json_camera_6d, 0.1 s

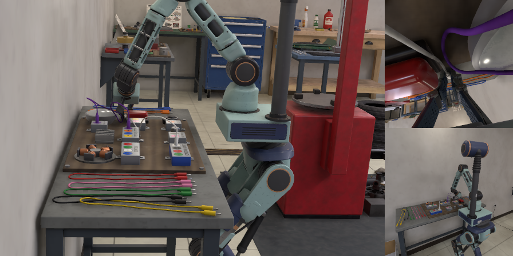R -263 -56 2228, -12 47 87, -99 -3 -12, 11. Base. Camera 548, 5 -97 -25
{"arm": {"position": [-0.263, -0.056, 2.228], "rotation": [0.034, 0.881, -0.473, -0.992, -0.028, -0.124], "gripper": 0.011}, "base": [0.000, 0.000, 0.000]}

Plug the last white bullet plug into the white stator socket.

{"arm": {"position": [-0.264, -0.066, 2.226], "rotation": [0.036, 0.872, -0.488, -0.992, -0.028, -0.124], "gripper": 0.000}, "base": [0.000, 0.000, 0.000]}
